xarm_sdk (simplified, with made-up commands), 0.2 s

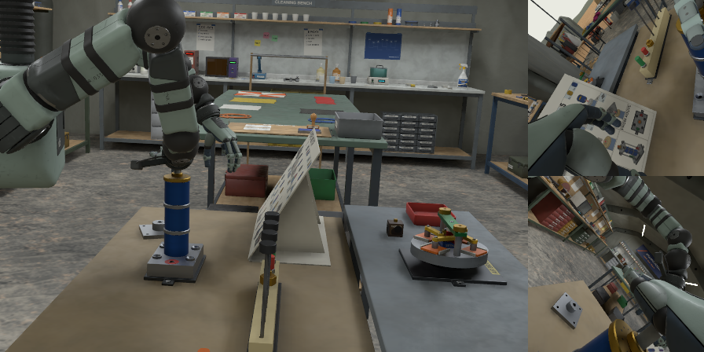R 351 41 192, 0 47 -88, 1 88 47, 25, tips 46 87 62, 22 120 81, 4 128 85, -14 121 82. L 482 168 201, 0 0 -100, -69 73 0, 62, tips 13 -2 105, 20 -76 106, 5 -77 106, -9 -34 55. Base. Camera 264 -1320 502, 21 95 -21, 98 -21 4
right.set_servo_cartesian([351.3, 40.7, 192.4, 151.9, 0.1, 179.6])
right.set_gripper_position(261)
right.move_thumb(46.2, 87.0, 62.5)
right.move_index(22.4, 120.3, 81.3)
right.move_middle(3.7, 128.5, 85.3)
right.move_ring(-14.5, 121.1, 82.3)
left.set_servo_cartesian([482.4, 168.3, 201.5, 179.9, 0.0, -136.5])
left.set_gripper_position(653)
left.move_thumb(12.8, -2.1, 104.7)
left.move_index(20.2, -76.4, 105.6)
left.move_middle(4.9, -76.8, 105.5)
left.move_ring(-8.7, -33.7, 55.1)
base.move(0.0, 0.0, 0.0)

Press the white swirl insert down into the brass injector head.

right.set_servo_cartesian([350.8, 41.1, 192.5, 152.0, 0.0, 179.6])
right.set_gripper_position(260)
right.move_thumb(46.3, 87.0, 62.5)
right.move_index(22.4, 120.4, 81.1)
right.move_middle(3.7, 128.5, 85.2)
right.move_ring(-14.4, 121.3, 82.2)
left.set_servo_cartesian([482.2, 168.8, 201.5, 179.9, 0.0, -136.5])
left.set_gripper_position(651)
left.move_thumb(12.9, -2.8, 104.7)
left.move_index(20.2, -76.6, 105.6)
left.move_middle(4.8, -76.1, 105.5)
left.move_ring(-8.7, -33.7, 55.2)
